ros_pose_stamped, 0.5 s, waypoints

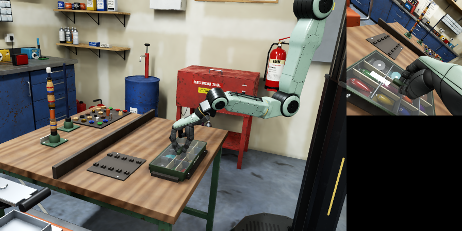R 537 200 61, 0 1 -100, 98 -21 0, 9, tips 19 45 149, 31 73 150, 8 73 149, -13 51 67. Base. Camera 396 1270 562, 16 -93 -32, -98 -19 5
pose: {position: {x: 0.5369, y: 0.2003, z: 0.0607}, orientation: {x: -0.778, y: -0.628, z: -0.005, w: 0.003}}
gripper: {position: 0.0089}
thumb: {thumb_x: 0.0194, thumb_y: 0.0450, thumb_z: 0.1488}
index: {index_x: 0.0308, index_y: 0.0727, index_z: 0.1502}
middle: {middle_x: 0.0080, middle_y: 0.0733, middle_z: 0.1493}
ring: {ring_x: -0.0134, ring_y: 0.0515, ring_z: 0.0674}
base: {forward: 0.0000, left: 0.0000, turn_left: 0.000}

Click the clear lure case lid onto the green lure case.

pose: {position: {x: 0.5362, y: 0.2004, z: 0.0489}, orientation: {x: -0.778, y: -0.628, z: -0.004, w: 0.003}}
gripper: {position: 0.0000}
thumb: {thumb_x: 0.0221, thumb_y: 0.0610, thumb_z: 0.1436}
index: {index_x: 0.0290, index_y: 0.0643, index_z: 0.1477}
middle: {middle_x: 0.0081, middle_y: 0.0672, middle_z: 0.1469}
ring: {ring_x: -0.0133, ring_y: 0.0511, ring_z: 0.0676}
